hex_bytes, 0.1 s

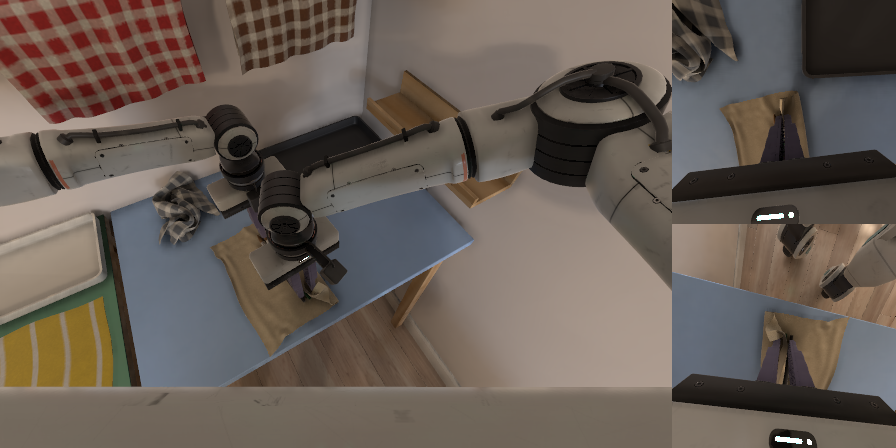R -61 539 220, 0 100 0, -82 0 -57, 16. L -154 539 351, -1 100 1, 82 0 58, 3. Base. Head 0 56. Camera 570, 0 83 56, 100 0 0

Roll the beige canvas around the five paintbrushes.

800800800800800800DFA80B807800800800800DFA800800800800800
